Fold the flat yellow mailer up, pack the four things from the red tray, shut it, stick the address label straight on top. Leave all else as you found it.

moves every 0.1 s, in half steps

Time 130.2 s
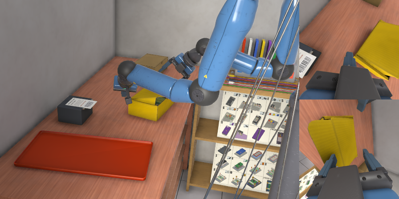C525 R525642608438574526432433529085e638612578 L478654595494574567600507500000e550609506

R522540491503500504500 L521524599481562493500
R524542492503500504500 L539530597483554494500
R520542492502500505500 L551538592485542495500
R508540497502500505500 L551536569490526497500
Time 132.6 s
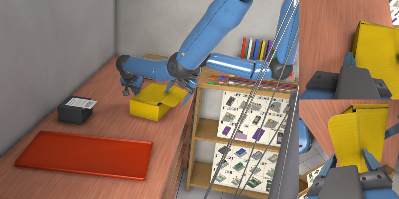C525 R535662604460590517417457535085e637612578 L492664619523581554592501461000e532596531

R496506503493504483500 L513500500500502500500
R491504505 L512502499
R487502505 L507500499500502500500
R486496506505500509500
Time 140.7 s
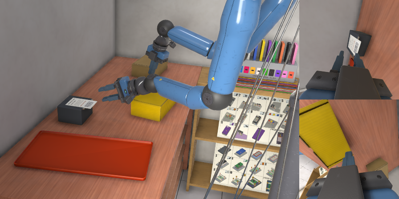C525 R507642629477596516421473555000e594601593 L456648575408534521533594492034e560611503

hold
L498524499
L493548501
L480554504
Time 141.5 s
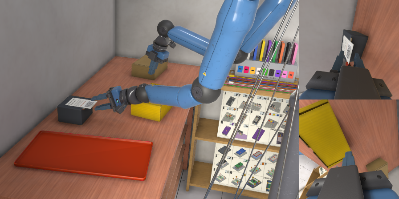C525 R507642629477596516421472555000e594601593 L446660577408534520533594492034e551609511

L488500503
hold
hold
hold
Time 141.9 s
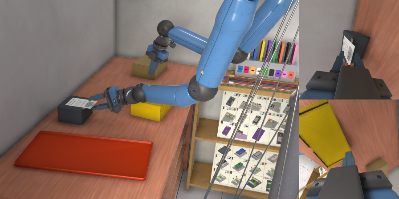C525 R507642629477596516421472555000e594601593 L444660577408534520533594492034e550608512

L500500500500500500466
hold
hold
hold
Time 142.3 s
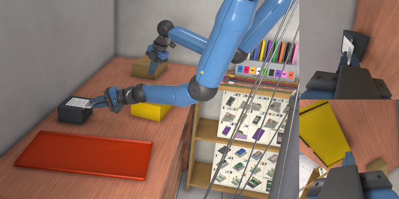C525 R507642629477596516421472555000e594601593 L444660577408534520534594492014e550608512

hold
hold
L503506499
L507496499501500498500
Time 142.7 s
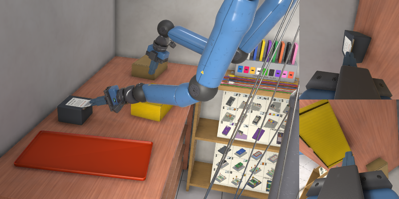C525 R507642629477596516421472555000e594601593 L444659577408533521533594492000e549608513

L512482497
L513462495
L517448497
L531436500
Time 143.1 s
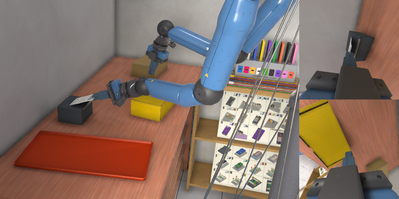C525 R507642629477596516421472555000e594601593 L448650577408534521533594493000e554610509

L548432506500502500500
L570452516500508500500
L584474523499514502500
L591490527499522502500
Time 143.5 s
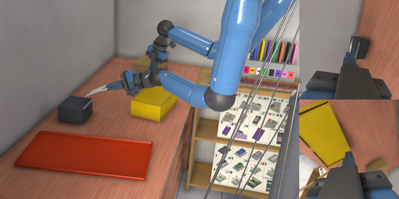C525 R507642629477596516421473555000e594601593 L464641581410534528532594489000e562611501

L594498530500528500500
L594500530500530500500
L592500530502530501500
L588502530502526501500
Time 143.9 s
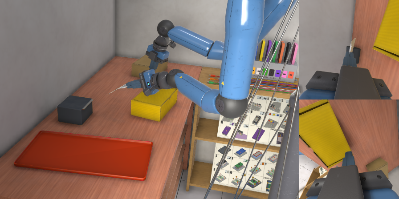C525 R507642629477596516421472555000e594601593 L485641587418534547529594483000e569612491

L581502526500522500500
L557500519500514500500
L531500510500508500500
L511500505
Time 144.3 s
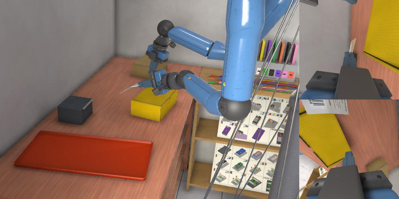C525 R507642629477596516421472555000e594601593 L495641591423534554528594480000e570611486

hold
hold
L500500500
hold
B500495503
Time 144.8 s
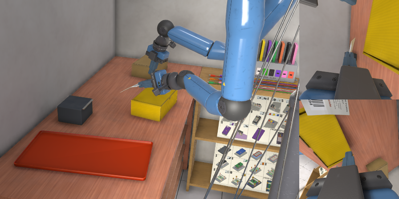C525 R507642629477596516421472555000e594601593 L496641591423534554528594480000e570611486

B499486507
B498475513
B497466517
B497458521
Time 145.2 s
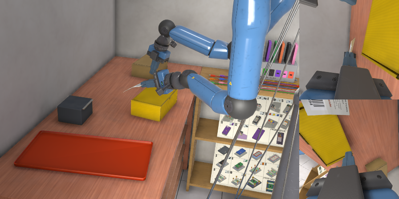C525 R509642631477596515419473552000e599601599 L499641593421534551529594482000e578611491

B496452524
B496448527
B497447527
B497448527
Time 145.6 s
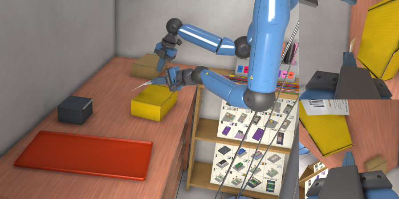C525 R517642640476596513415472546000e608601614 L510641601417534545530594484000e596611505

B497450526
B497454525
B497459522
B498467517
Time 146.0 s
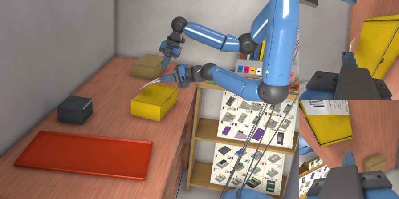C525 R523642648475596511412472539000e615601629 L519641609414534538531594486000e612611519

B498476512
B499485508
hold
hold
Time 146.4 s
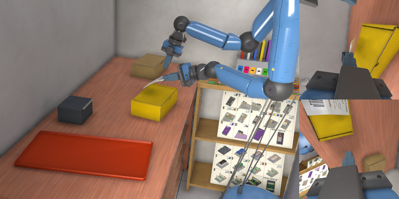C525 R525642651474596510411472537000e617601635 L522641612413534536531594486000e617611524

hold
hold
hold
hold
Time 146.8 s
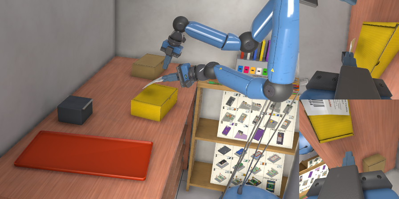C525 R524642650475596511411472537000e617601634 L521641610413534536531594487000e617611524

hold
hold
hold
R496500494 L499502497
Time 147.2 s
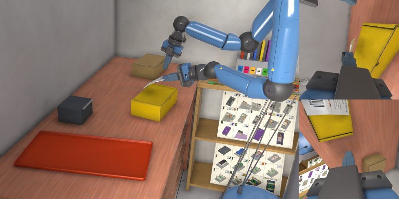C525 R524642651475596510411472537000e617601634 L521641611413534536531594487000e617611524

R485504475 L496518494
R472510453 L495536488
R459514433499500497500 L499546488500498500500
R452516421 L507550490
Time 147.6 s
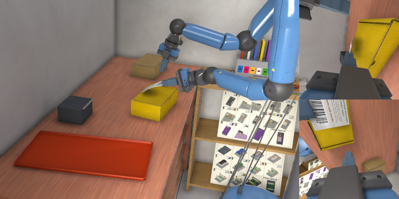C525 R519645641475596510411473537000e612598631 L521648609413534535531594487000e617611524

R447516416499500497500 L511550492
R449520417 L512546495
R455528423498500499500 L510528498
R464536433498500499500 L505512498
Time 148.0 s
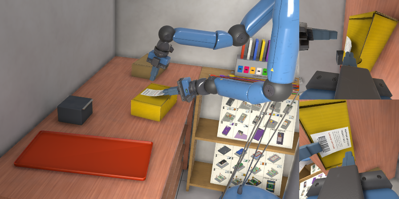C525 R509649625477597510410475537000e601590624 L523657608413534535531594487000e617611525

R476530453 L503504499
R487520471
R495510488
R499502497
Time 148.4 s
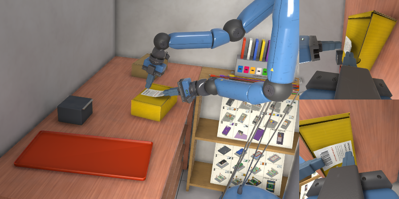C525 R504655616477597510410475537000e595585620 L523658608413534535531594487000e617611525

hold
hold
R505518498
R511534496 L500500500500500500516
